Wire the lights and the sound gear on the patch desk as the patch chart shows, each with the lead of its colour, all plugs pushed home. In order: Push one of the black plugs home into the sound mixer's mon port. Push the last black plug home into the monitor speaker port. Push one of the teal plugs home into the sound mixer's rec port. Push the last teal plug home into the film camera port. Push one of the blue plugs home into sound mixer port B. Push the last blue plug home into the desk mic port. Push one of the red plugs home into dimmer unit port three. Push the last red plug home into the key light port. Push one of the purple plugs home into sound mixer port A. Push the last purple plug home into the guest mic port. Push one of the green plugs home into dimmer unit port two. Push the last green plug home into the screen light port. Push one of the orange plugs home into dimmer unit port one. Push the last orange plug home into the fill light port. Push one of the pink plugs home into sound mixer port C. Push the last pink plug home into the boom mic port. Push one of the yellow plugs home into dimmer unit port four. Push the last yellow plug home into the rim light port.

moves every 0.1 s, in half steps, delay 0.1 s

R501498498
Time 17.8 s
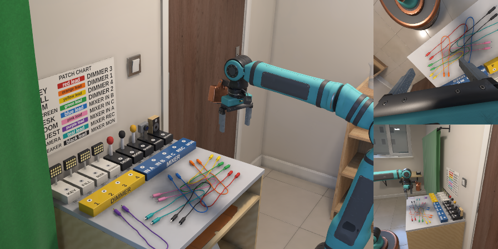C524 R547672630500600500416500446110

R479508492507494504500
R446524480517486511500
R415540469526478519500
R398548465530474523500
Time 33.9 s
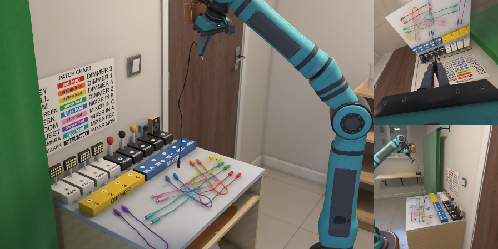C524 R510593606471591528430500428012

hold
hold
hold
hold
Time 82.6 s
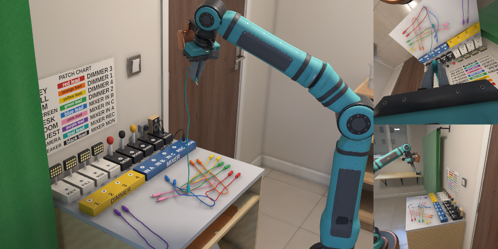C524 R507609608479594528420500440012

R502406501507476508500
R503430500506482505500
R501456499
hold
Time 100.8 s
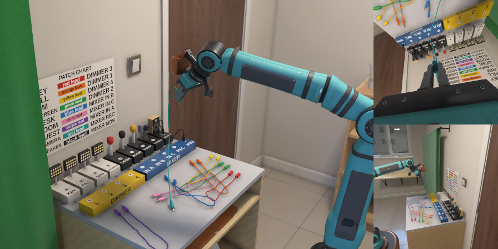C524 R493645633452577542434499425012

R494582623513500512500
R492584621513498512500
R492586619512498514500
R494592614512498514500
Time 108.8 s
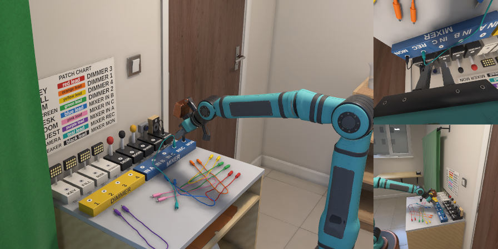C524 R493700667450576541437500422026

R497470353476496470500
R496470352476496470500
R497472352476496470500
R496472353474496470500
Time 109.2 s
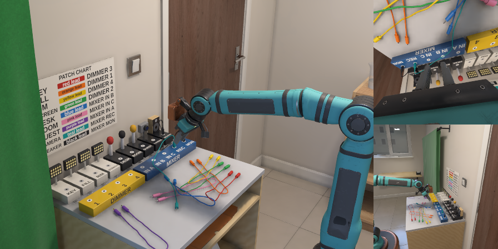C524 R493696644463588530438501421026

R497472353474494470500
R497472353474494470500
R497472351476494468500
R496472352476496468500
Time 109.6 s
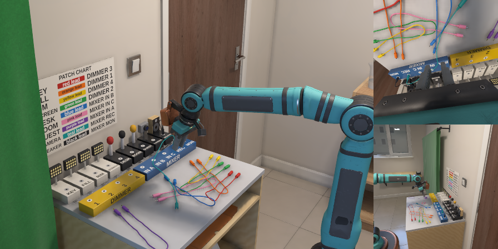C524 R492691621478596517440501420026

R496476361476496471500
R499478377478496474500
R499480401483496480500
R499486424487496485500
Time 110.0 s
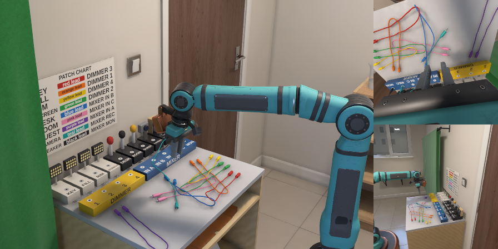C524 R492688601492599506442501419026

R498490450490498490500
R500494468
hold
hold
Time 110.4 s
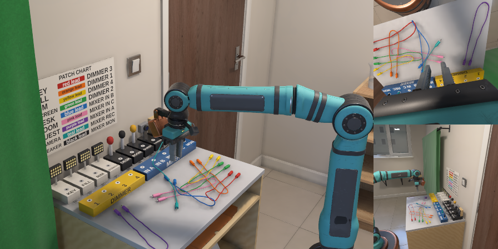C524 R491687595497600503442500418026

hold
hold
R503506498498506497500
R504514495494514492500
R504528492489526488500
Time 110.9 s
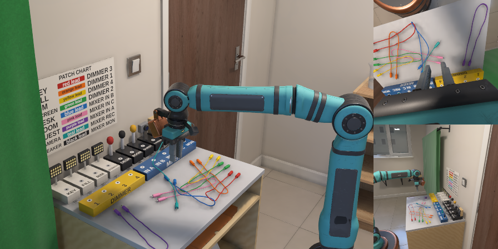C524 R492687594498600501440500420026

R504536492485534484500
R505542491483538483500
R506542489481540482500
R506542489480540483500
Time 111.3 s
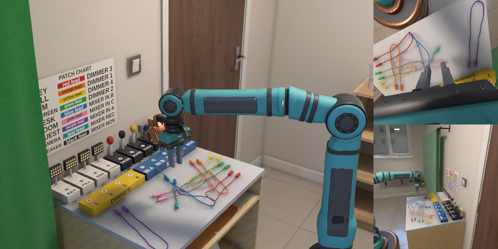C524 R492694593507599492426500433026

R505542488479542484500
R503544490480542487500
R505544489479542488500
R506542490477540488500
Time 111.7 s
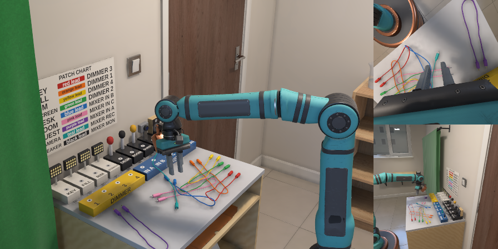C524 R492701591512597479412500452026

R506544489476540489500
R504542491476540491500
R504544491474542494500
R503546491474542495500
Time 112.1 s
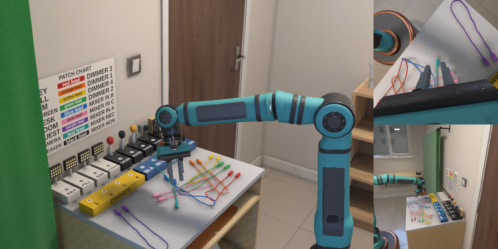C524 R493709589511592463404500473026

R505550491474540497500
R504556491474534496500
R503560494476528498500
R502558496480518498500
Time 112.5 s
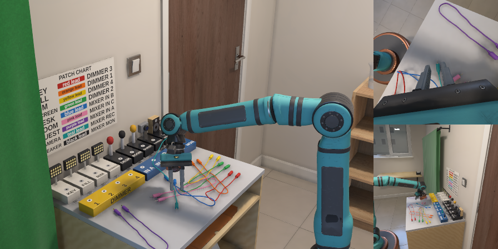C524 R493718588504586449400500493026

R502550498484512499500
R504534498
R502518498
hold
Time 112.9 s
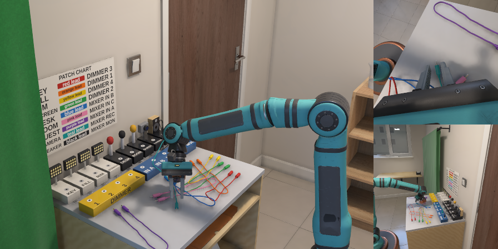C524 R493725588501582443400500498026

hold
R502498500
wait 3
R502510506
R500524510498502500500
R500534510
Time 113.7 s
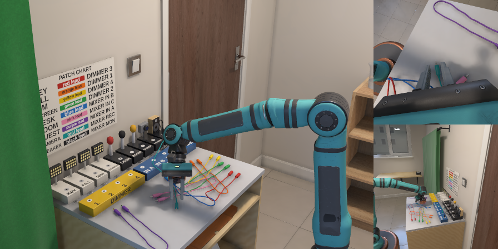C524 R493726588501582443400500498026

R500536506
R502526502500500502500
R504518500
hold
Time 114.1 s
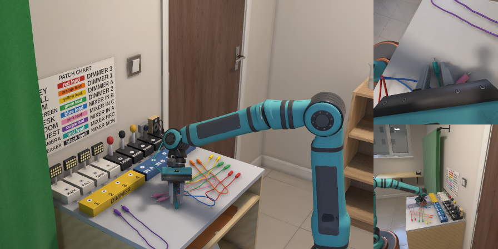C524 R492732589501582442400500499026

hold
hold
R502498500
hold
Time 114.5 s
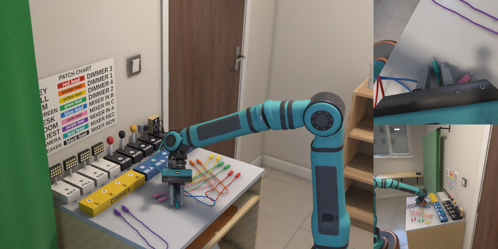C524 R493733590500582442400500499026

hold
R502498500500500500474
hold
hold
hold
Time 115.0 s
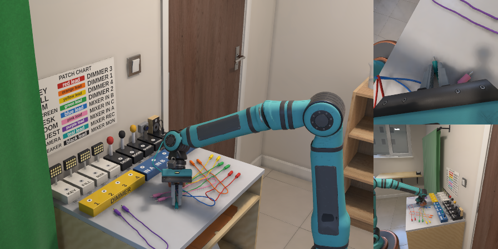C524 R493733590501582442400500499011

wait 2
R500456504516498500500
R498418514530496500500
R494396534542488503500
R491408556544482503500
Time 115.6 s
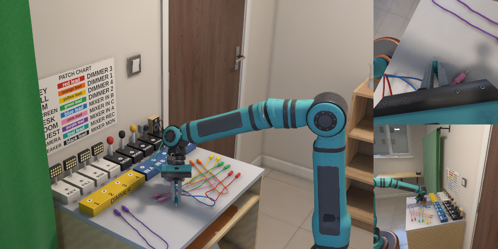C524 R492723591501588453400500497011

R483438577542474503500
R480462595540468504500
R478478602539466508500
R479486608537464509500
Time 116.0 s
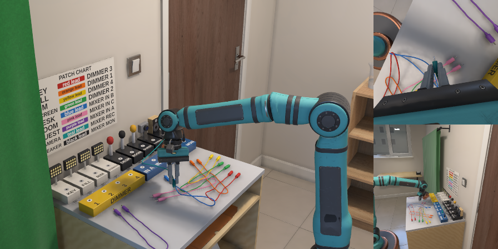C524 R489715605505596474402500481011

R479488610537464511500
R477488610536464511500
R477488610536464513500
R476488610535462515500
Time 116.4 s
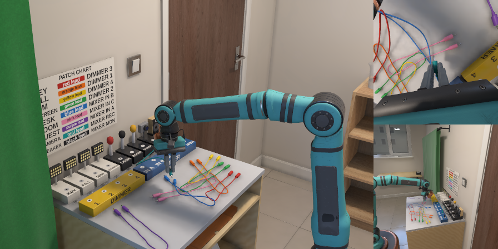C524 R485714623502600494408500462012

R478490612534462518500
R475490612533462520500
R476490612533464523500
R476488612533464523500
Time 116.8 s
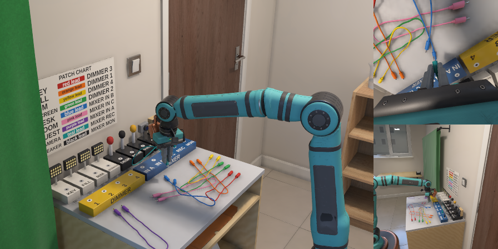C524 R481712640492599511418499443012

R478488611532464524500
R476488610529464525500
R477488611526462528500
R475488611525462529500
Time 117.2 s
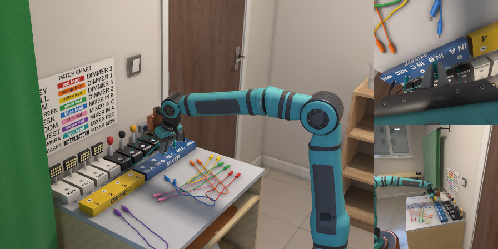C524 R476711658476594523431500428012

R475488613525464532500
R475488612525464532500
R476488612523464533500
R476488612520464532500
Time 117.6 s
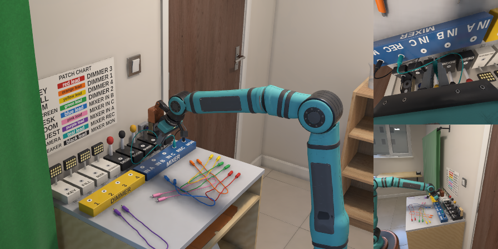C524 R472709676455585527447500415012

R476490612517464534500
R475490612515464535500
R475490612514464538500
R475496610513464536500
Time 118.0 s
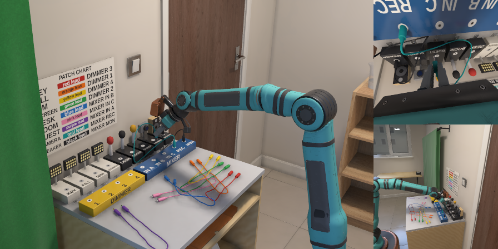C524 R467708693436573523466499406012

R479512599512468534500
R482528583509474529500
R487540555505482521500
R494542530
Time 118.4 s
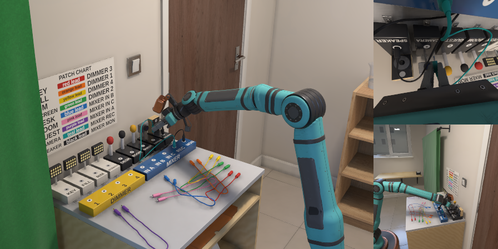C524 R464711708422560515481500402012

R498534511
R502522502
hold
hold
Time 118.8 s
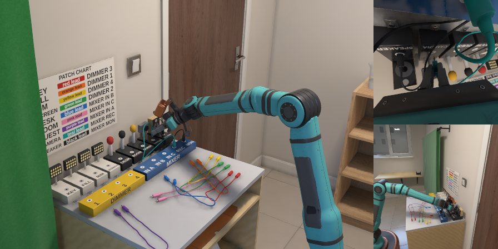C524 R463716709420558514483500401012

hold
hold
R502504500500500502500
R502508500501500506500
R504512499
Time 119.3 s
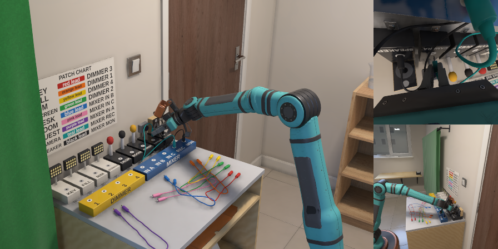C524 R463717709420558514483500401012

R504510499
R502510500
R502508500
hold
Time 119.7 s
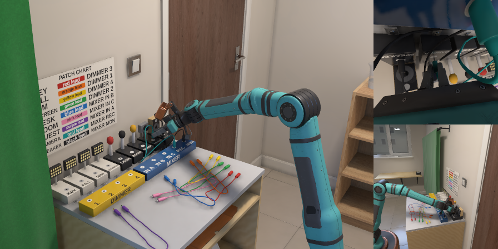C524 R464719709419556514483500401012

hold
R500502498
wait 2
R500512498
R500522498
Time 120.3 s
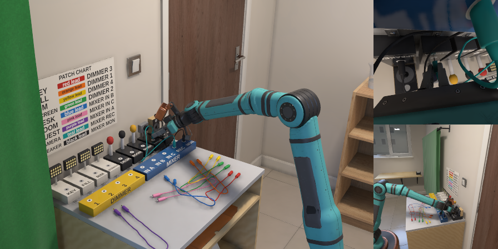C524 R464720709418556514483500402012

R500530498
R500528498
R500528498
R500520498
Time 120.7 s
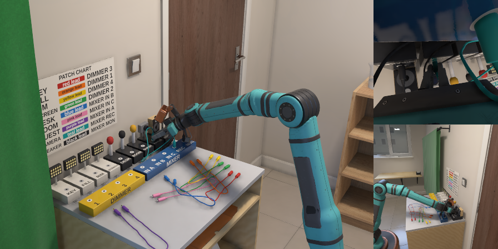C524 R464722709418555514483500402012

hold
hold
hold
hold
R500508498
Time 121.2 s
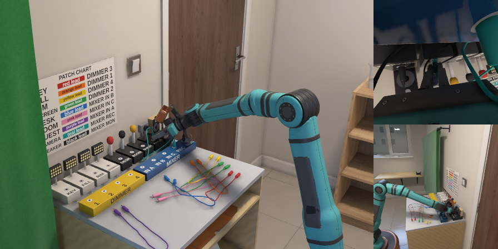C524 R464722709418555514483500401012

R500498498
hold
hold
R500500498
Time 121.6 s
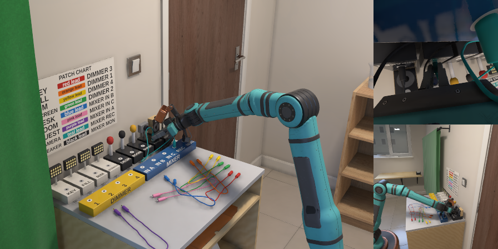C524 R464722709419556514483499401012

hold
hold
R500500498500500500515
hold
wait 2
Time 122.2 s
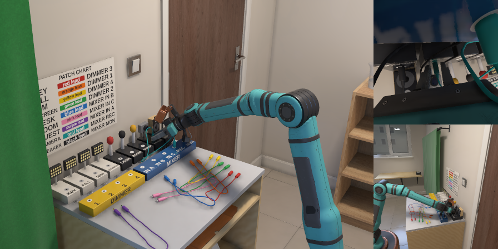C524 R463723709419557514483499401026

hold
hold
R520478497
R537456493500500498500
R549420487500500490500
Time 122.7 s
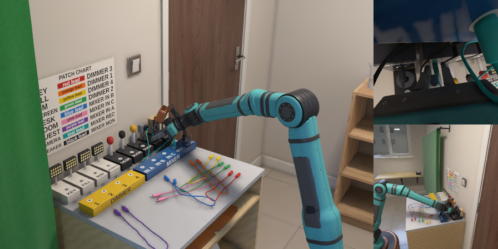C524 R465721709419557514483499401026

R551396477497502480500
R550396451495506470500
R557412419494512465500
R564436391493516463500
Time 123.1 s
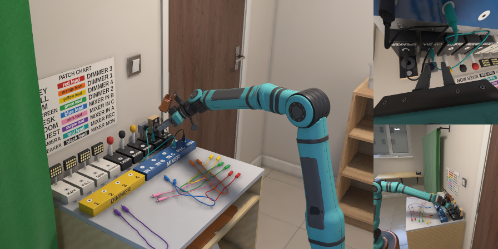C524 R473706703427567514481499402027

R567452375493518463500
R569464370490520463500
R570470367489520464500
R571472366488520464500
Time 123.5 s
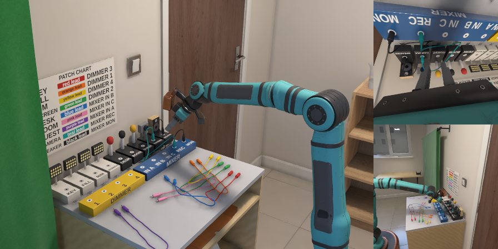C524 R482700685442579517472500404027

R571472365487518464500
R572472365486518465500
R571470365485518465500
R572472363484520465500
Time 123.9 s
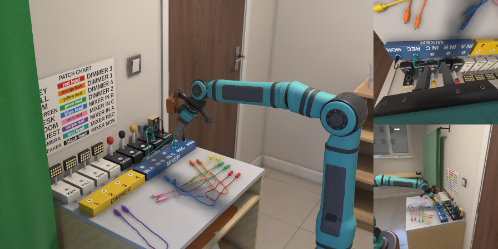C524 R495695661462591516460500408027

R571472361483520466500
R572472361481520465500
R571470361480518465500
R565472372481516469500
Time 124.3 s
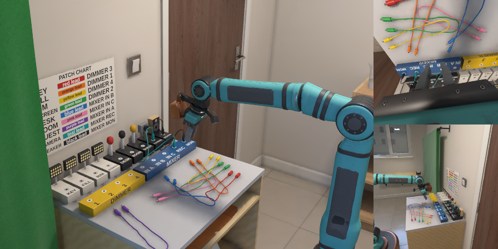C524 R506690639481598511450501413027

R557476386482514473500
R546482409485512479500
R535486433488510484500
R522492457491506489500
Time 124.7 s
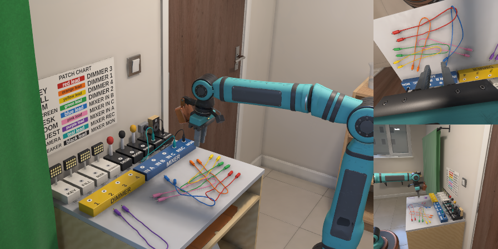C524 R514687624495600505444501417027

R512494475
R505496487
hold
hold
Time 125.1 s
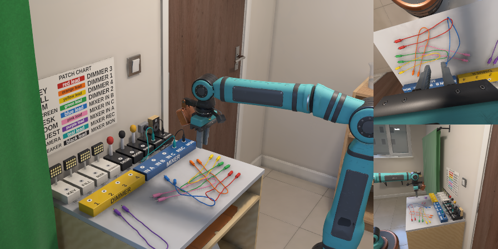C524 R516687621497600503443500418027

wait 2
R498502501499492498500
R495506503498482497500
R492510506497468495500
R487514506496460493500
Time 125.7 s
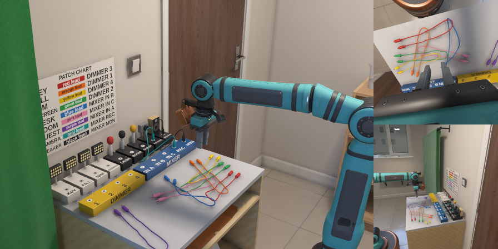C524 R515687621498600501447500415027

R483516507495454491500
R482518509495452491500
R482516510496450491500
R484516510497450491500
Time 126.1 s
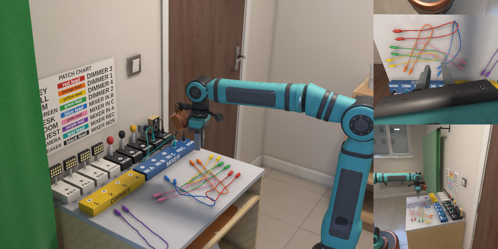C524 R513690622502600499467500406027

R484516509499450490500
R484518509500452490500
R483518508501452490500
R483518509499452490500
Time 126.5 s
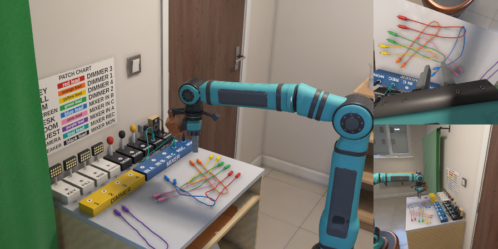C524 R509693624509600500497500400027

R482516510500450492500
R483516511501450492500
R482518510503450490500
R484516509504450491500
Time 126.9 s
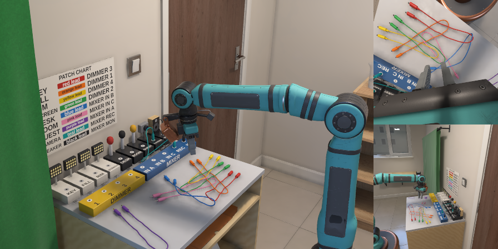C524 R506696625513599503525500403027

R481518509505450491500
R481516510505452491500
R482518511506452492500
R481516510507452492500
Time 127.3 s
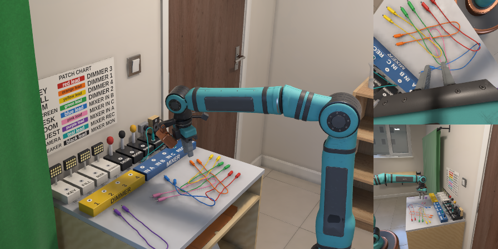C524 R503700627517598510550500414027

R480516509505450492500
R481516509506450492500
R482518509508450494500
R483518509508452494500
